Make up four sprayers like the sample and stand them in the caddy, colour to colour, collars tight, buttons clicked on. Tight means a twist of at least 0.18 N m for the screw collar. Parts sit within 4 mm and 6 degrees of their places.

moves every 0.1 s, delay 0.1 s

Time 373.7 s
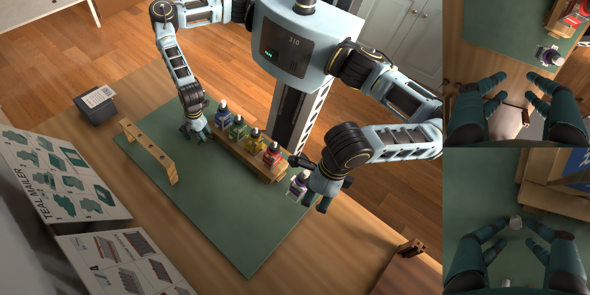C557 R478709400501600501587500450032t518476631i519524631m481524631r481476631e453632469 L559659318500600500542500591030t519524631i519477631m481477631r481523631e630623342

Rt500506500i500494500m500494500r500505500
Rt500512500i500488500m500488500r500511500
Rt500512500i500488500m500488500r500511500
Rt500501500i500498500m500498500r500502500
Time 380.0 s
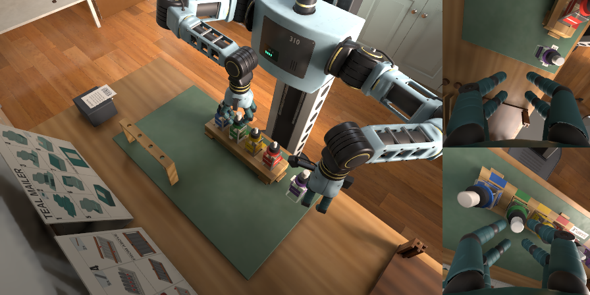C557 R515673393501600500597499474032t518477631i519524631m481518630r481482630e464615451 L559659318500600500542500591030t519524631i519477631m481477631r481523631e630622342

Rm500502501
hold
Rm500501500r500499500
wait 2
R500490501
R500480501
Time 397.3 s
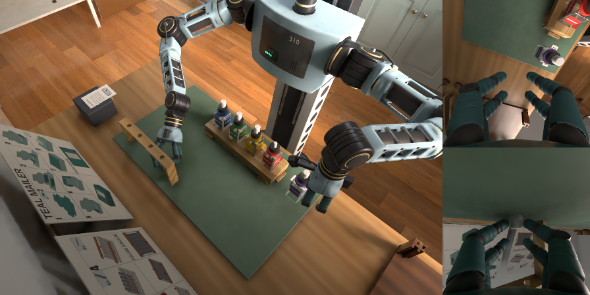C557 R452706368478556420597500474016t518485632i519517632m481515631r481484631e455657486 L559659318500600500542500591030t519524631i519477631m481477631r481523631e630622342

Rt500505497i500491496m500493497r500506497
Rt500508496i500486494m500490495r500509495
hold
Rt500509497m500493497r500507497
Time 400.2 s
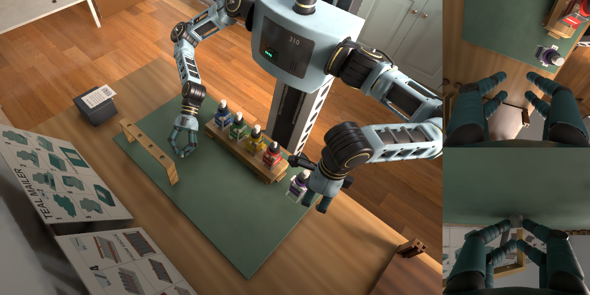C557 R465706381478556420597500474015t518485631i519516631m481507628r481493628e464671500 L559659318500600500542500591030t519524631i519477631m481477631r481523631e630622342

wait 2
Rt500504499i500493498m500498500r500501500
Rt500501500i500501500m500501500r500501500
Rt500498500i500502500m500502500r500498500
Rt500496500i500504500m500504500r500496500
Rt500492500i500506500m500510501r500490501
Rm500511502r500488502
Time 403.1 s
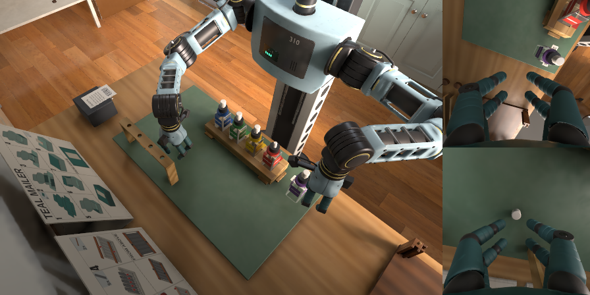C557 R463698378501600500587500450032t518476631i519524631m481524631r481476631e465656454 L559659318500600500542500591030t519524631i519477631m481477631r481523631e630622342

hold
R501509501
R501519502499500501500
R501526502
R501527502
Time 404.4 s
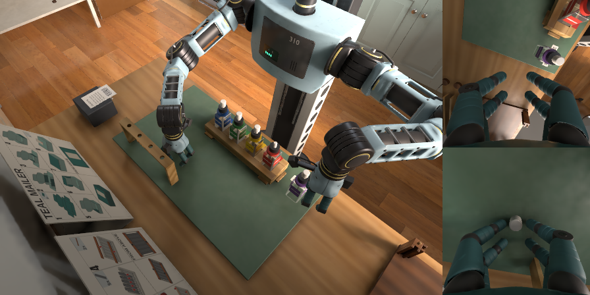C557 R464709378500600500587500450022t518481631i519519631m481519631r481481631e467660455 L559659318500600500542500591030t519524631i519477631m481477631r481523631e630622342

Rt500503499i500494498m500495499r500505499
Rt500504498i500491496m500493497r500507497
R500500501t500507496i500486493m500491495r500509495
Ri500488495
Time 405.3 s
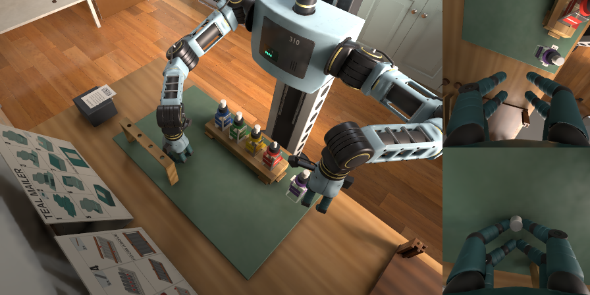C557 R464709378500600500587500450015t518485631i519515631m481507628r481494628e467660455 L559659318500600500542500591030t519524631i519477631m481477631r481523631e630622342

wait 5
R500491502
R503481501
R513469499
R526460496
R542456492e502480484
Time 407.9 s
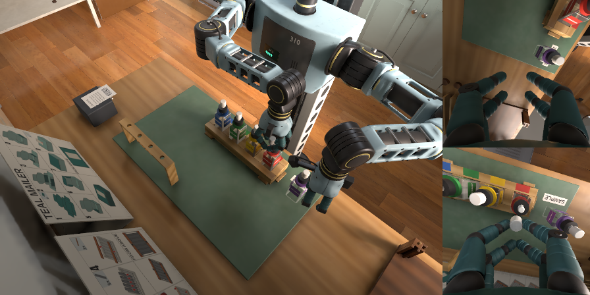C557 R539666363499600500586501449015t518485631i519515631m481507628r481494628e495621425 L560659318500600500542500591030t519524631i519477631m481477631r481523631e630622342

hold
hold
R504501506499500499500t500513494i500480491m500490495r500510495
R507503510498500498500t500517492i500475488m500485492r500515492
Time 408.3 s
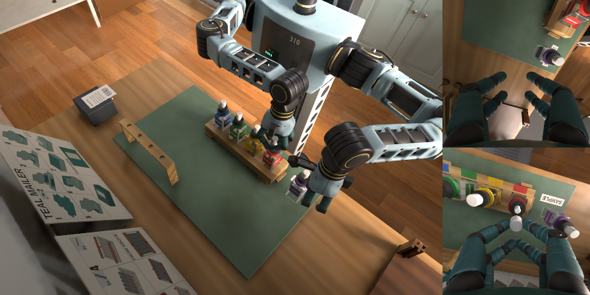C557 R539666363499600499586500449014t518485631i519515631m481506627r481494628e495621425 L559659318500600500542500591030t519524631i519477631m481477631r481523631e630622342

R507507510
R505509507i500474487m500485492r500515492
R502512504
R501513502
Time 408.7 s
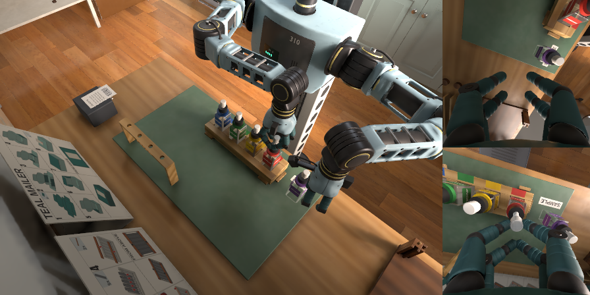C557 R541669365501600498586498449013t518486630i519515631m481505627r481495627e493623426 L559659318500600500542500591030t519524631i519477631m481477631r481523631e630622342

R500513502
R500512502
R500509502
R500507501
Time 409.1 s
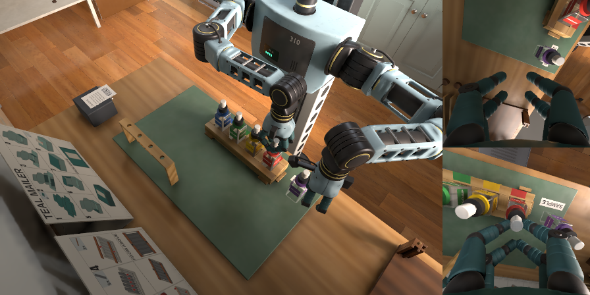C557 R541673365501600498586498449013t518486630i519515631m481505627r481495627e492625426 L559659318500600500542500591030t519524631i519477631m481477631r481523631e630622342

hold
R500503501
R500500501
R500496501
R500493501
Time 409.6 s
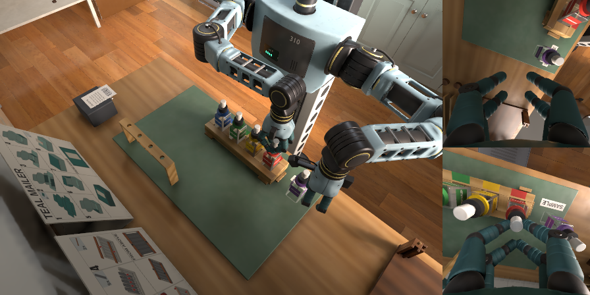C557 R541673366501600498586498449013t518486630i519515631m481505627r481495627e492625426 L559659318500600500542500591030t519524631i519477631m481477631r481523631e630622342

R500491501
R500492502
hold
R500497502
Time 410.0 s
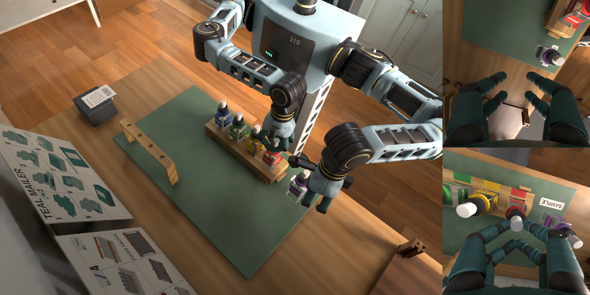C557 R541671365501600498586498449013t518486630i519515631m481505627r481495627e492624426 L559659318500600500542500591030t519524631i519477631m481477631r481523631e630622342

hold
hold
hold
R500503502
R500507502
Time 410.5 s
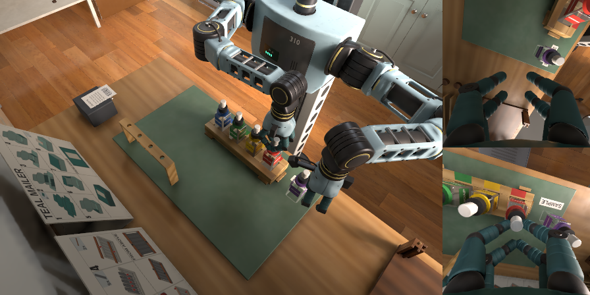C557 R541671365501600498586498449013t518486630i519515631m481505627r481495627e492624426 L559659318500600500542500591030t519524631i519477631m481477631r481523631e630622342

R500508502
R500506501t500512495i500479491m500489494r500511494
R500503501t500504498i500493497m500496498r500504498
Rt500499500i500501500m500501500r500499500
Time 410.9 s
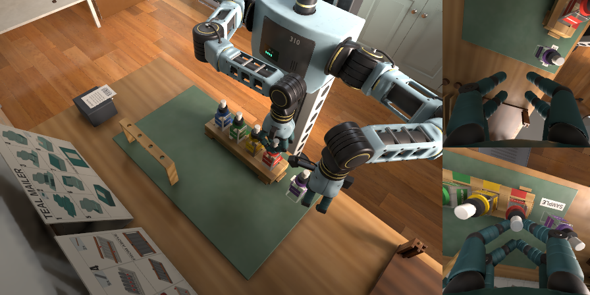C557 R541673365501600498586498449014t518485630i519515631m481506627r481495627e492625426 L559659318500600500542500591030t519524631i519477631m481477631r481523631e630622342

Rt500497500i500503500m500503500r500497500
Rt500495500i500505500m500505500r500495500
Rt500492501i500507500m500511502r500488502
Ri500505500m500512503r500488503
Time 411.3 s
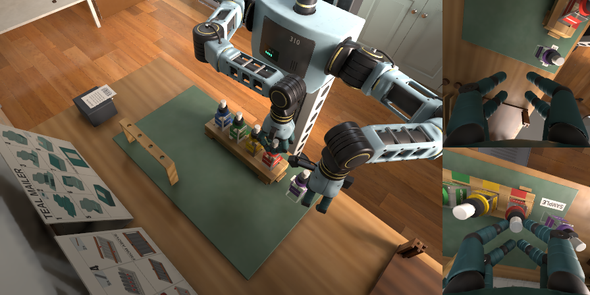C557 R541673365501600498586498449024t518480630i519520631m481511628r481489628e492625426 L559660318500600500542500591030t519524631i519477631m481477631r481523631e630622342

Rt500497501m500511503r500489503
hold
Rm500504501r500496501
hold
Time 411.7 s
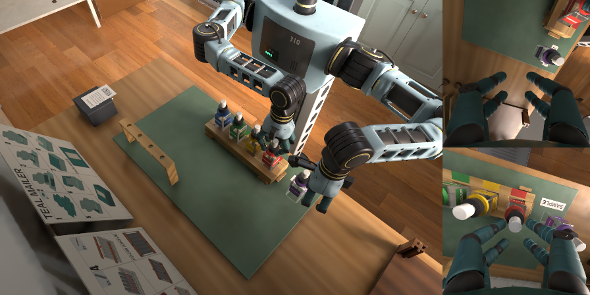C557 R541673365501600498586498449030t518477631i519523631m481522631r481478631e492625426 L559659318500600500542500591030t519524631i519477631m481477631r481523631e630622342

Rm500502500
Rr500499500
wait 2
R500490502
R500479502
R497468504
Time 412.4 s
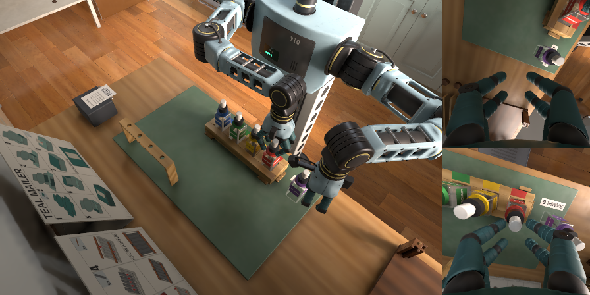C557 R541671365501600498586498449030t518477631i519523631m481523631r481477631e492624426 L559659318500600500542500591030t519524631i519477631m481477631r481523631e630622342

R491463509e496475505
R476466519e479476514
R462472531e463480524
R448480541501500500500e450485535
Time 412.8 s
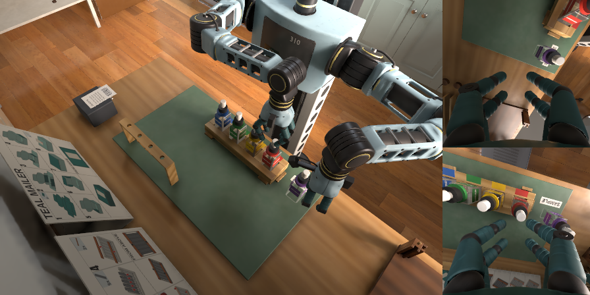C557 R536660369501600497586498449030t518477631i519523631m481523631r481477631e487617430 L560660318500600500542500591030t519524631i519477631m481477631r481523631e630622342

R439486548e445485545
R434490551
R433493553
R433495553
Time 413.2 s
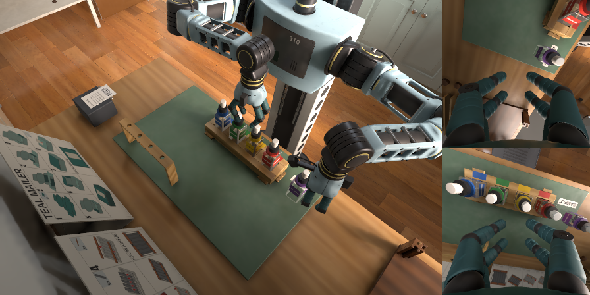C557 R516656384501600497586498449030t518477631i519523631m481523631r481477631e469613445 L559659318500600500542500591030t519524631i519477631m481477631r481523631e630622342

R433497553502500501500
R433499553
R433500554
R433501554
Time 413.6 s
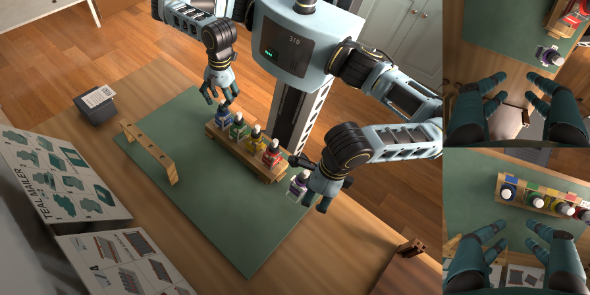C557 R495656400500600497586498450030t518477631i519523631m481523631r481477631e456616466 L559659318500600500542500591030t519524631i519477631m481477631r481523631e630622342

R432502554
R432502553502500500500
R432502553
R433503553502500501500
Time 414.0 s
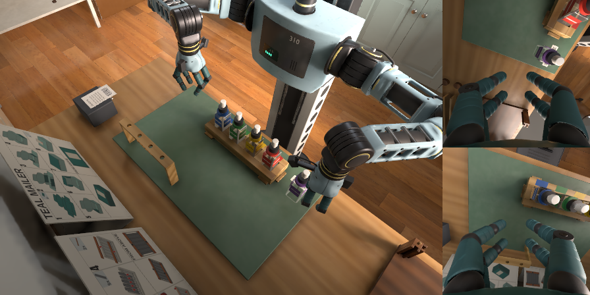C557 R473656416501600498586498450030t518477631i519523631m481523631r481477631e451620488 L559659318500600500542500591030t519524631i519477631m481477631r481523631e630622342

R433504553
R433504553
R433504553
R436505552
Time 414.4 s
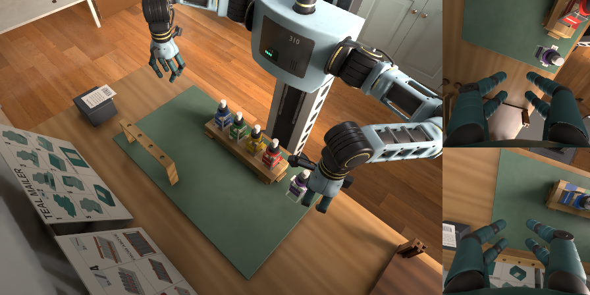C557 R452657432500600499586499450030t518477631i519523631m481523631r481477631e453624506 L559659318500600500542500591030t519524631i519477631m481477631r481523631e630622342

R440505549502500501500
R450504541
R462503532
R477502520
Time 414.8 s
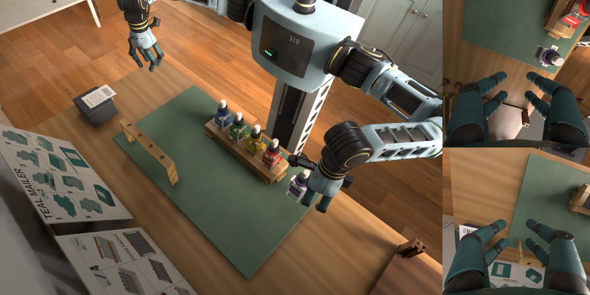C557 R436658444501600500587499450030t518477631i519523631m481523631r481477631e455626514 L559659318500600500542500591030t519524631i519477631m481477631r481523631e630622342

hold
R496500504
hold
hold
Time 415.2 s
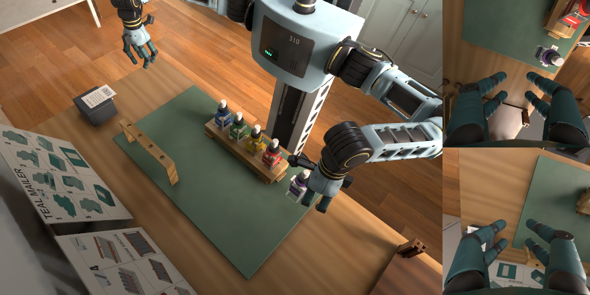C557 R432659447500600500586500450030t518477631i519523631m481523631r481477631e456626516 L559659318500600500542500591030t519524631i519477631m481477631r481523631e630622342

hold
hold
hold
R501500500
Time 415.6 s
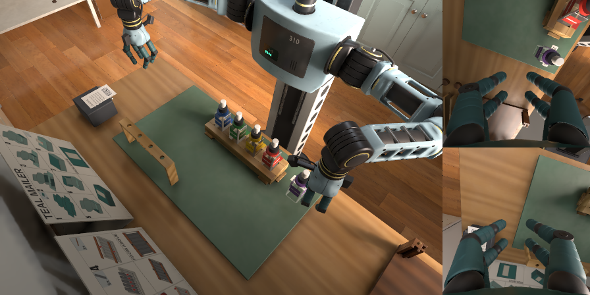C557 R432659447500600501586501450030t518477631i519523631m481523631r481477631e456626516 L559659318500600500542500591030t519524631i519477631m481477631r481523631e630622342

hold
hold
hold
hold
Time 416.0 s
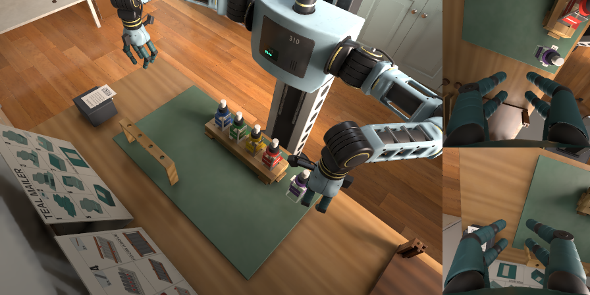C557 R432659447500600501586501450030t518477631i519523631m481523631r481477631e456626516 L559659318500600500542500591030t519524631i519477631m481477631r481523631e630622342

done
